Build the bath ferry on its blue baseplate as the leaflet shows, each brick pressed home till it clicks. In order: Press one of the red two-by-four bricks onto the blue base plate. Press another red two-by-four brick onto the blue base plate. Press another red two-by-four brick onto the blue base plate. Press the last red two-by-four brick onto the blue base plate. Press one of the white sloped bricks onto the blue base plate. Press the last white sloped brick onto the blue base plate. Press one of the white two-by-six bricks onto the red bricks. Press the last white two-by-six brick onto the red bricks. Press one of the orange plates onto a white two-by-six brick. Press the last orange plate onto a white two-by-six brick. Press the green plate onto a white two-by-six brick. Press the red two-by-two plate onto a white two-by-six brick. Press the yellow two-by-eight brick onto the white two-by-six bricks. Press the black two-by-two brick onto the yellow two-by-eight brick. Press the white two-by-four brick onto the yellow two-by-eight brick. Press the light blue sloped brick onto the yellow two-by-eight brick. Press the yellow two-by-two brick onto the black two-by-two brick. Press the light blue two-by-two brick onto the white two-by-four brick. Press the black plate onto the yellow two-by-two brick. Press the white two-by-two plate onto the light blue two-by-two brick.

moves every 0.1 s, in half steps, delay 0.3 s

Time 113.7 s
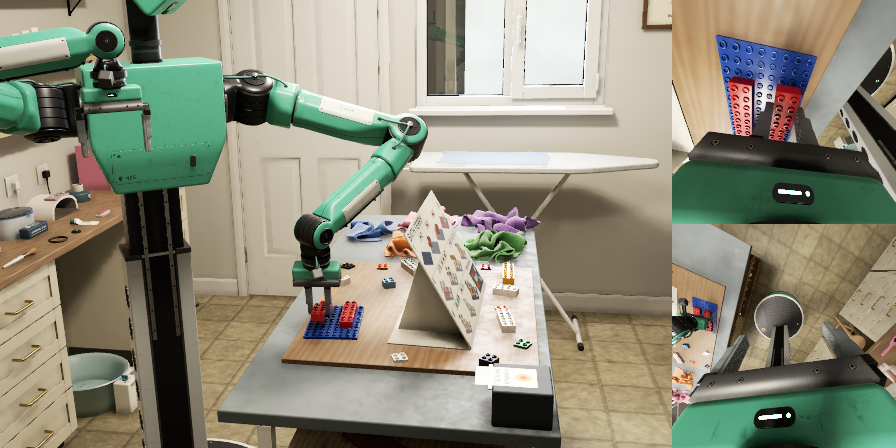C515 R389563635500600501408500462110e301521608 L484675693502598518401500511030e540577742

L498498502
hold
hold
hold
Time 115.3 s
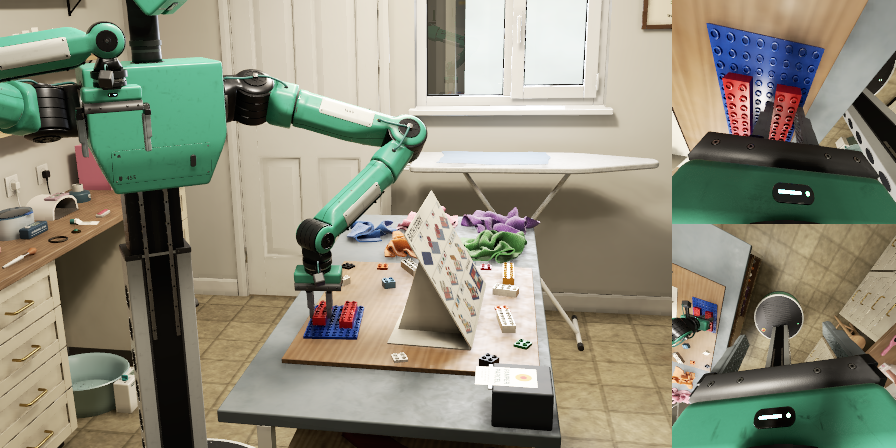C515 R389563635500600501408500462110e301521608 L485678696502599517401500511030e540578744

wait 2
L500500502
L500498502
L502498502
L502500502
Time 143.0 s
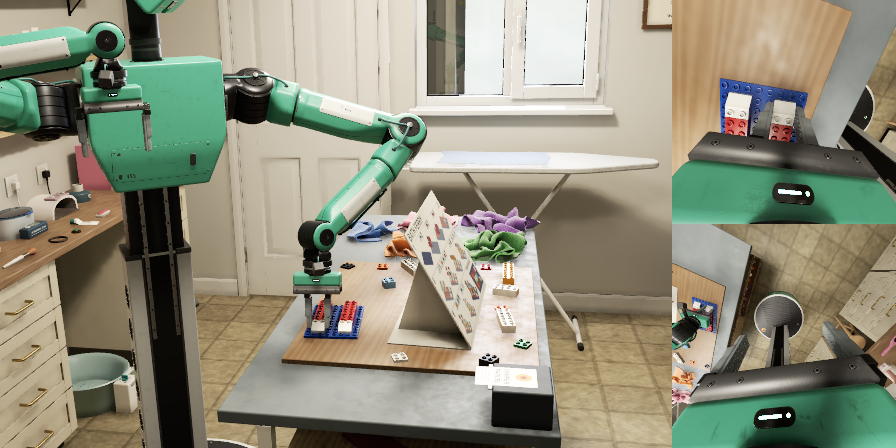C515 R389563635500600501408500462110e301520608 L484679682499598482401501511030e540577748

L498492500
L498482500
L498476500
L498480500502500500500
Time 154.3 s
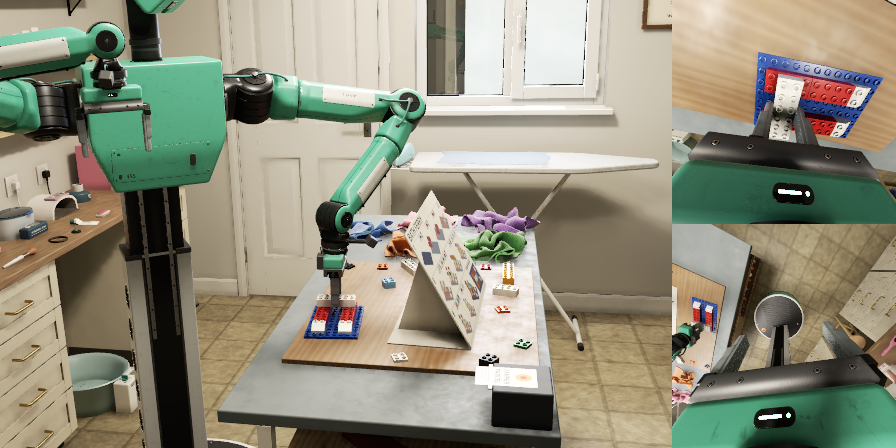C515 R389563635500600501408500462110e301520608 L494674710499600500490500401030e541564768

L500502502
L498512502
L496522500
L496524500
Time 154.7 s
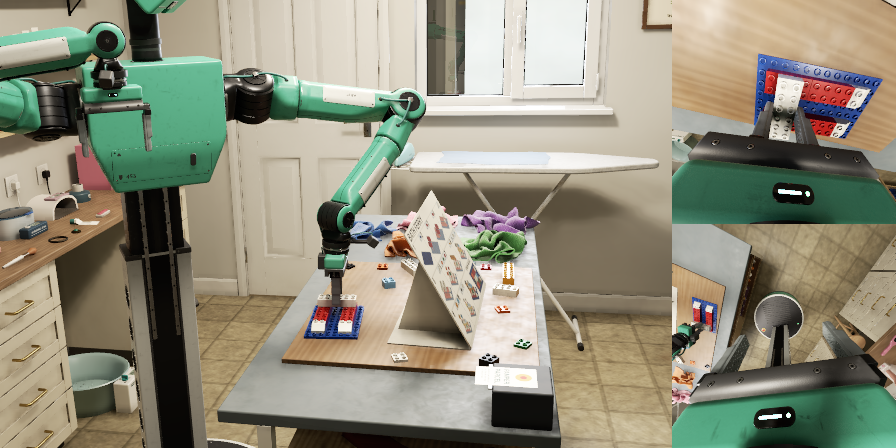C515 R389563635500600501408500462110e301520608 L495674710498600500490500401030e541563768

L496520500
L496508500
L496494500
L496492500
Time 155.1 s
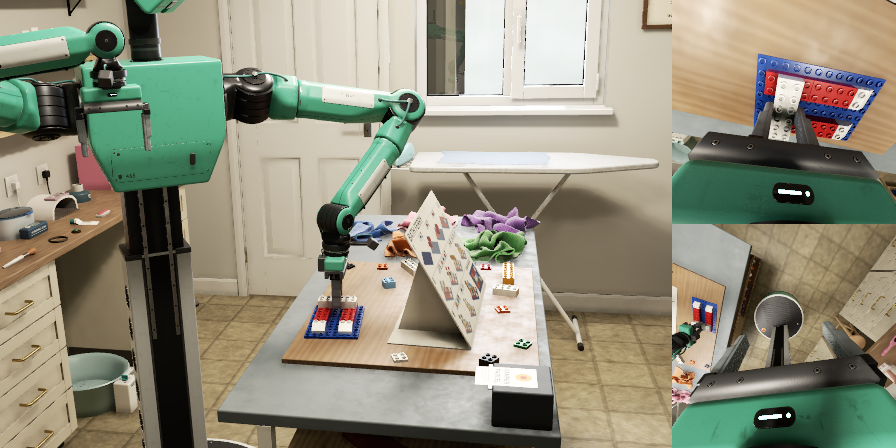C515 R389563635500600501408500462110e301520608 L495675710499600500489500401031e541564767

hold
hold
hold
hold
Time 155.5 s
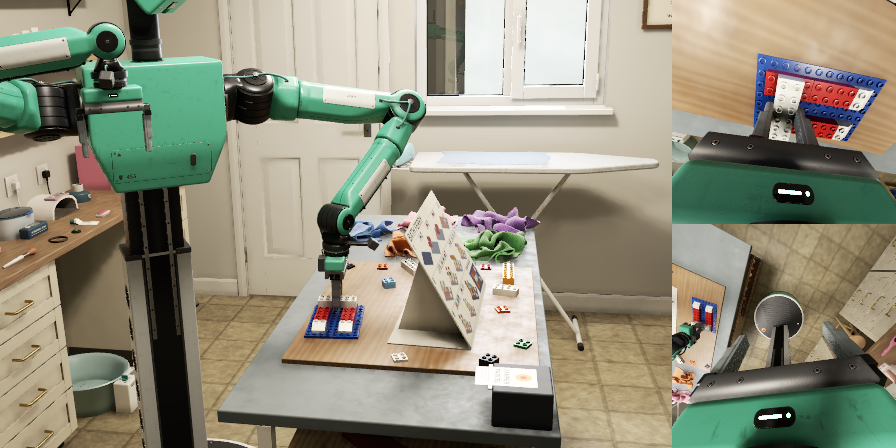C515 R389563635500600501408500462110e301520608 L495675710499600501490501401030e541564767

hold
hold
L498498502
hold
hold
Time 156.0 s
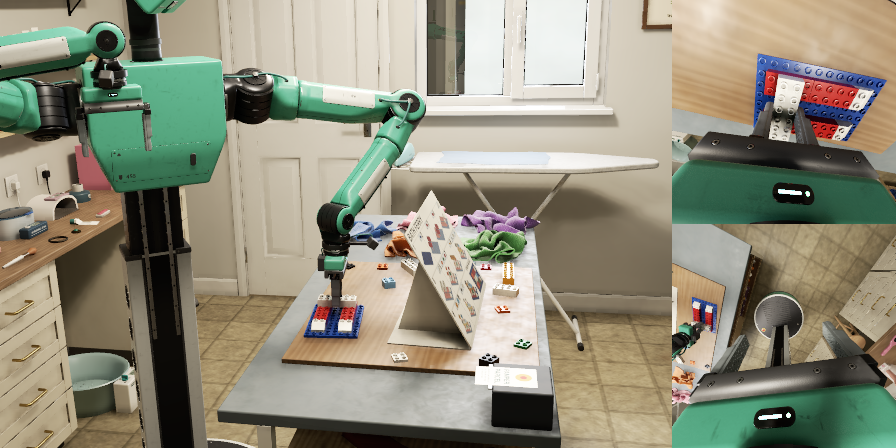C515 R389563635500600501408500462110e301520608 L495675710498600501490500401030e541564767

hold
L498498500498500500511
hold
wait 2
L498492502
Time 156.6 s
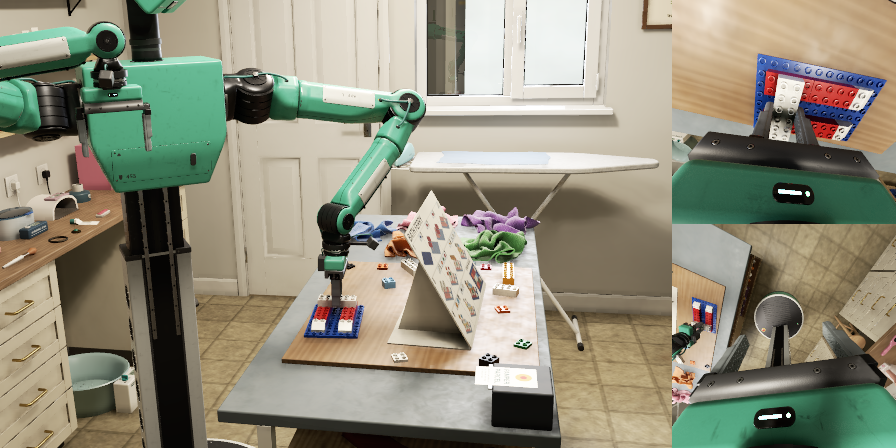C515 R389563635500600501408500462110e301520608 L495675710498600500490500401031e541564768

L498480502
L498474502
L498478502
L498484502
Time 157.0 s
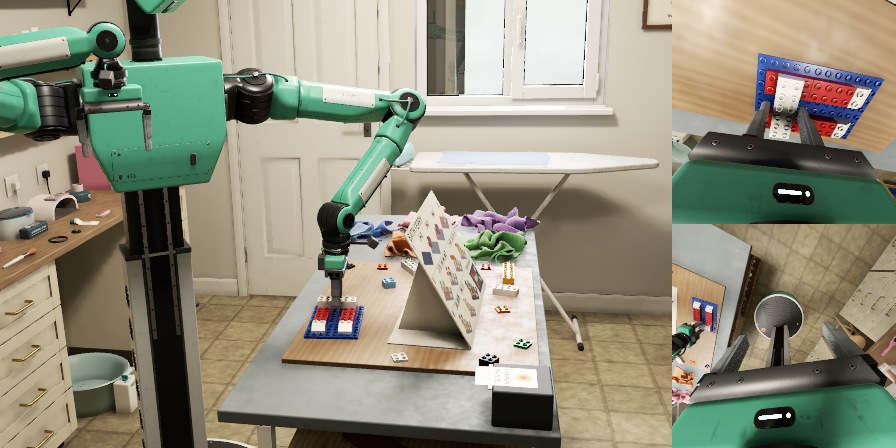C515 R389563635500600501408500462110e301520608 L495674710498600500490500401041e541564768

L501488508
L506482526
L513474551
L523468580
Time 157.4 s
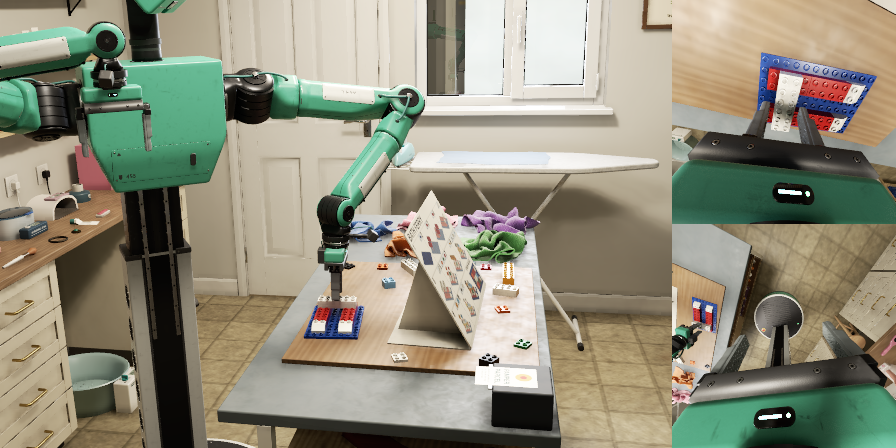C515 R389563635500600501408500462110e301520608 L495670710498600500490500401041e541561771

L534466607
L541470621500508498500e450420613
L545476625500522498500e439420606
L549484622500538500500e439420586
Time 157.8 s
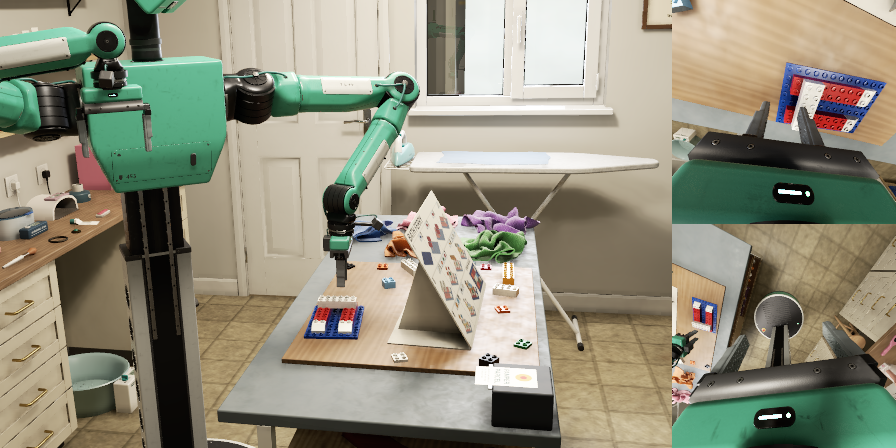C515 R389563635500600501408500462110e301520608 L499665723498600500490499401041e538554782

L551490624502550500500e445420563
L553496622500558500500
L557500621500562500500
L560504613500560498500
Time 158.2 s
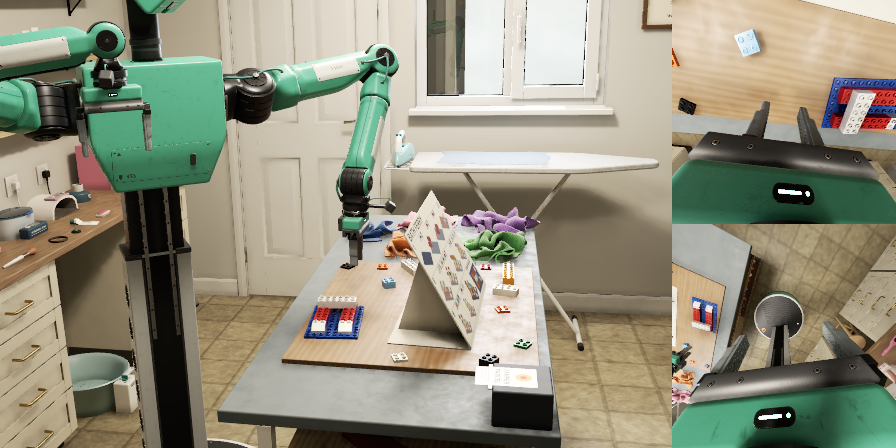C515 R389563635500600501408500462110e301520608 L509660749499600500470499405041e526536805

L561508601500556498500
L558512587500552498500
L555514571500544500500
L549516554500534500500
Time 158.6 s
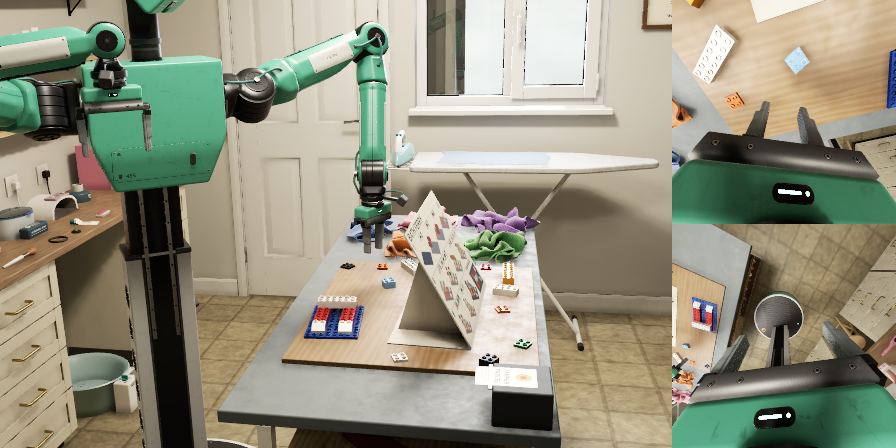C515 R389563635500600501408500462110e301520608 L522661774499600500433500426041e519521809

L544516538500526498500e528508457
L540514527500522498500e504518504
L538514519500520500500
L537516513500518500500
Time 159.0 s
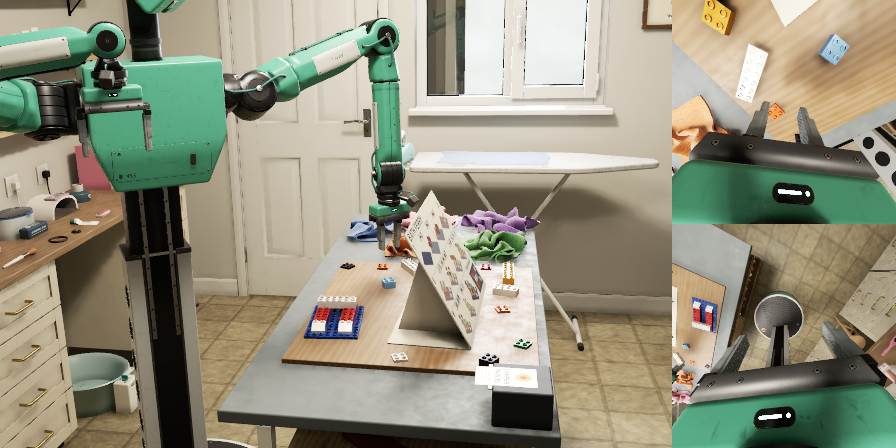C515 R389563635500600501408500462110e301520608 L534664788500600500414500449041e526517797

L537520507500516500500
L536520501500514500500
L530518495500512500500
L520516496500508500500
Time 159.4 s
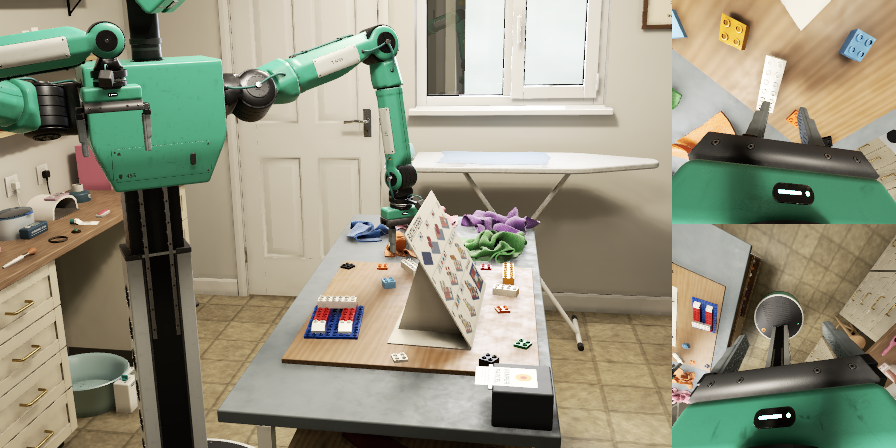C515 R389563636500600501408500462110e301520608 L542668791500600500408500461041e526522800

L508510499500504498500
L500506502
hold
L498498502500500500500
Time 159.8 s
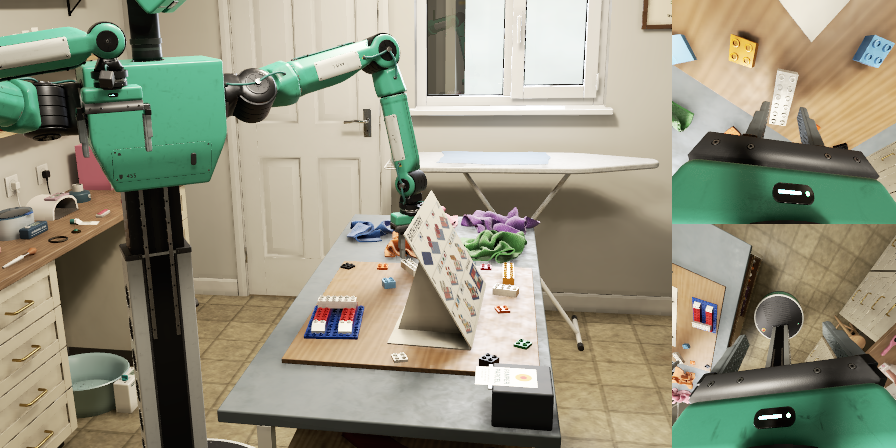C515 R389563635500600501408500462110e301520608 L549672790500600500405500468041e526528802

hold
L498498500
L498502500
L498508502
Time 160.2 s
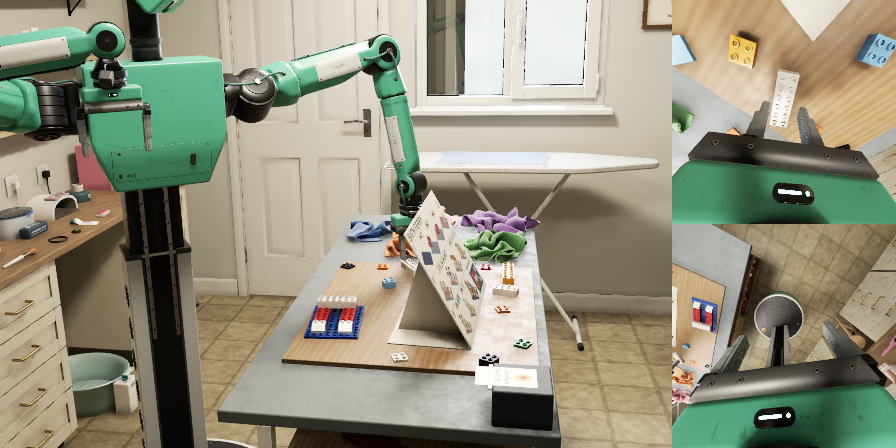C515 R389563635500600501408500462110e301520608 L549673791500600500405500468041e527529802

L500516502500502500500
L500526502
L498530502
L498524500
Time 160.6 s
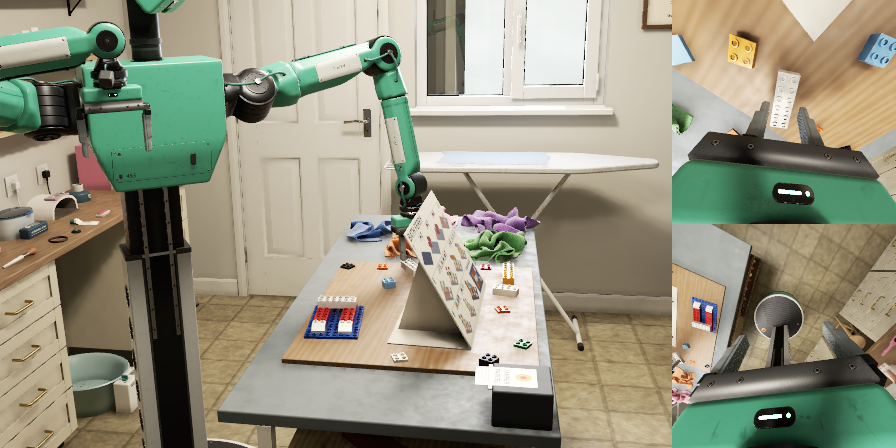C515 R389563635500600501408500462110e301520608 L549674791500600500405500468041e527530801

L498516500
L498506502
hold
hold
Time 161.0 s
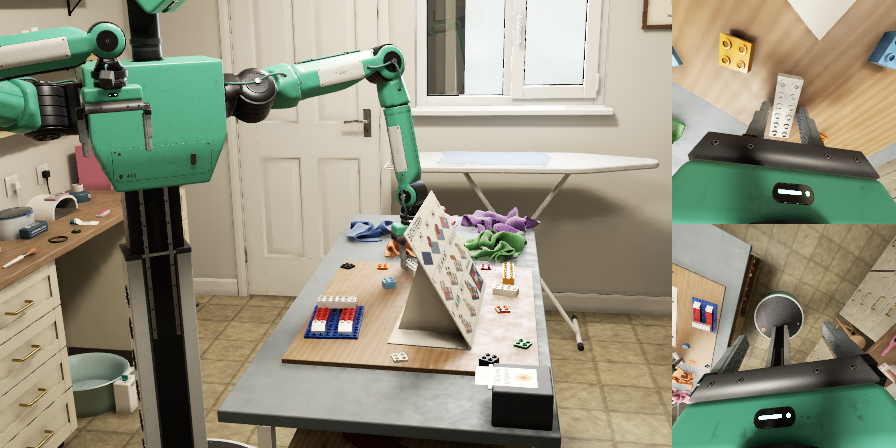C515 R389563635500600501408500462110e301520608 L549680791500600500405500469041e529535799

hold
L498498500500500500479
hold
hold
hold
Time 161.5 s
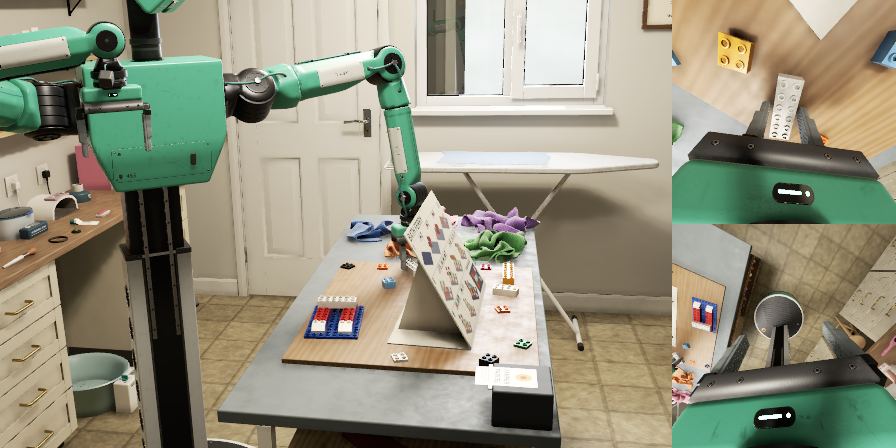C515 R389563635500600501408500462110e301520608 L549681791500600500405500469041e530536799

L498492502
L498480502
L496472500
L496472500
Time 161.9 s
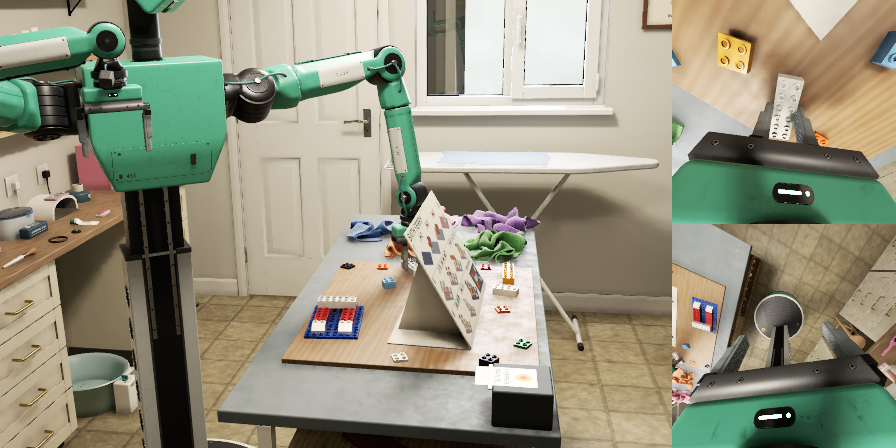C515 R389563635500600501408500462110e301520608 L549681791500600500405500469030e530536799

L498476502
L496482502
L490486505500502500500
L479488510500508500500
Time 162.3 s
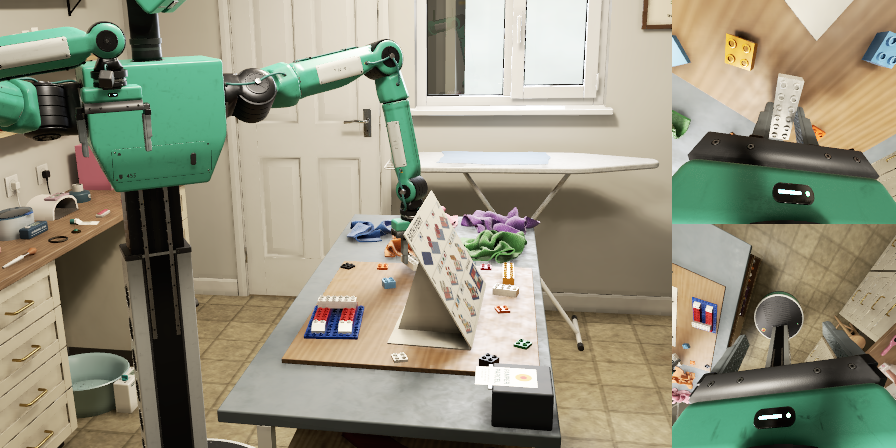C515 R389563635500600501408500462110e301520608 L549676791500600500405500469030e528532800

L467484515500512500500e487482513
L457480516498514500500e489476507
L449474509498518500500e492468499
L441462493500524500500e492460495
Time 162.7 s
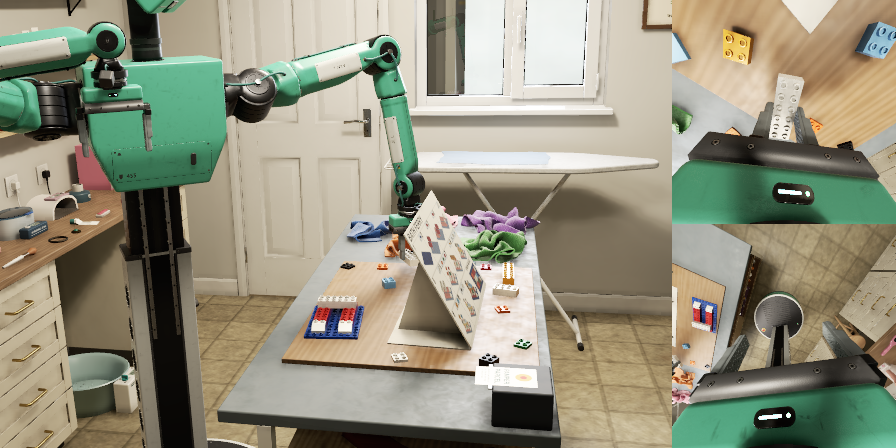C515 R389563635500600501408500462110e301520608 L546673792500600500404500473030e527529801

L436454476500530500500e488452495
L433444448500540500500e475452510
L434436417500552500500
L443434397498560500500
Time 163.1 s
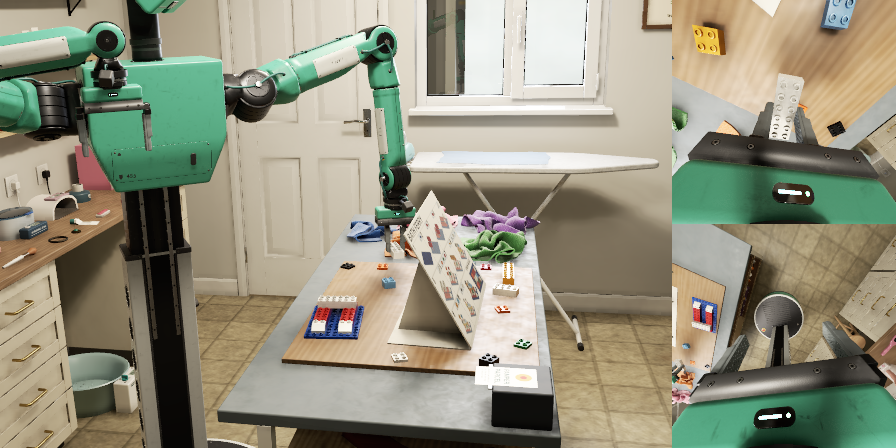C515 R389563635500600501408500462110e301520608 L536667792500600500401500488030e525522802

L448444388498562500500
L451456382500564500500
L455466377500566500500
L455476375498568500500
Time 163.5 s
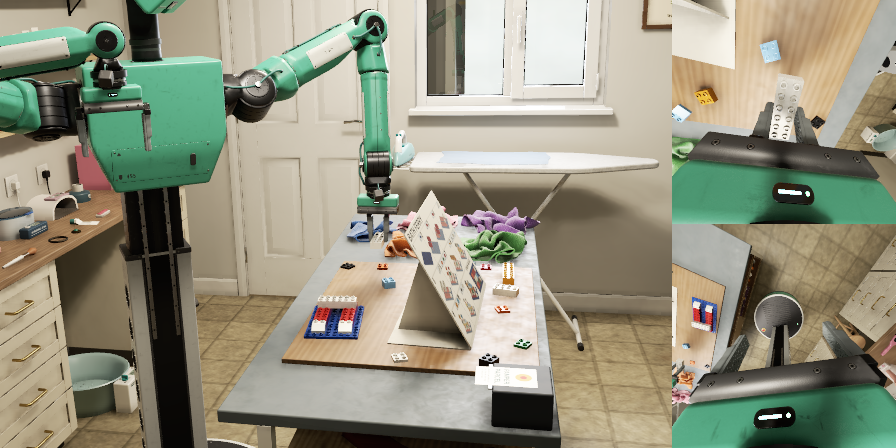C515 R389563635500600501408500462110e301520608 L523654774500600500403500526030e519512805

L455488375498568500500
L453504376498566500500
L451516376500564500500
L451530378500562500500
